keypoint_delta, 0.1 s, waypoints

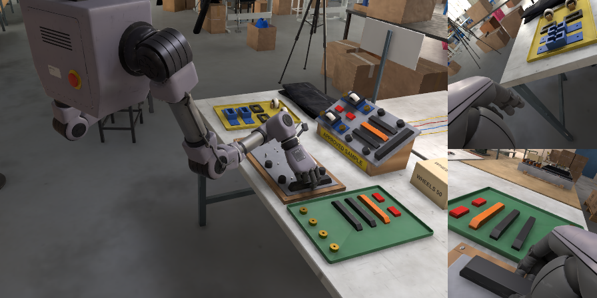R 311 735 1051, 30 95 7, 37 -5 -93, 15, tips 16 33 123, 22 63 125, 5 62 124, -12 43 56, -28 40 51. L -296 642 1482, 0 100 0, -62 0 -79, 96, tips 15 12 123, 26 -105 124, 5 -106 125, -16 -106 122, -40 -102 103. Base. Camera 773, 1 50 86, 100 -2 0

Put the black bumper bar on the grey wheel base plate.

R503501500498501489490503511t500499500i500501500m500500500r500499500l500499501 L497499500500499500501500499t500500500i500500500m500500500 B500499500
